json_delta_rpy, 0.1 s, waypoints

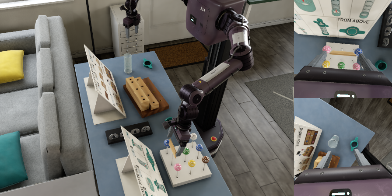R 407 -287 273, 0 0 -100, -93 -36 0, 70. L 601 514 201, 22 -2 -97, -21 -98 -3, 100. Base. Camera 1082 1094 1257, -35 -61 -71, -87 48 2

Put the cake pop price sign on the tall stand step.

{"right": {"position": {"x": 0.2, "y": -0.7, "z": -0.3}, "rotation": {"roll": 0.5, "pitch": 0.1, "yaw": -0.4}}, "left": {"position": {"x": 8.7, "y": -0.1, "z": -34.6}, "rotation": {"roll": 0.1, "pitch": 0.3, "yaw": -0.8}}, "base": {"forward": 0.1, "left": 0.2, "turn_left": 0.0}}
